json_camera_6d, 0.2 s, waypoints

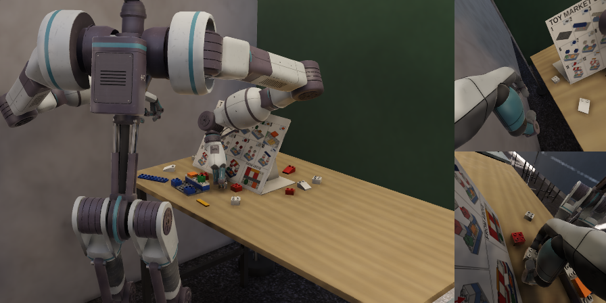R -18 131 2181, 13 94 33, -5 34 -94, 16, tips 24 33 133, 26 83 136, 9 54 93. L -337 -125 2424, 6 98 21, -75 18 -64, 24, tips 24 -27 133, 25 -89 135, 9 -55 92. Base. Camera 826, 0 -95 -32
{"right": {"position": [-0.018, 0.131, 2.181], "rotation": [0.990, -0.106, -0.090, -0.049, 0.336, -0.941], "gripper": 0.016, "thumb": [0.024, 0.033, 0.133], "index": [0.026, 0.083, 0.136], "middle": [0.009, 0.054, 0.093]}, "left": {"position": [-0.337, -0.125, 2.424], "rotation": [0.661, 0.121, -0.740, -0.748, 0.181, -0.639], "gripper": 0.024, "thumb": [0.024, -0.027, 0.133], "index": [0.025, -0.089, 0.135], "middle": [0.009, -0.055, 0.092]}, "base": [0.000, 0.000, 0.000]}

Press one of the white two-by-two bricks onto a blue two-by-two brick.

{"right": {"position": [-0.018, 0.132, 2.181], "rotation": [0.990, -0.106, -0.090, -0.049, 0.336, -0.940], "gripper": 0.014, "thumb": [0.024, 0.033, 0.132], "index": [0.027, 0.081, 0.135], "middle": [0.009, 0.054, 0.092]}, "left": {"position": [-0.337, -0.125, 2.424], "rotation": [0.661, 0.121, -0.740, -0.748, 0.181, -0.639], "gripper": 0.024, "thumb": [0.024, -0.028, 0.134], "index": [0.025, -0.089, 0.135], "middle": [0.009, -0.055, 0.092]}, "base": [0.000, 0.000, 0.000]}
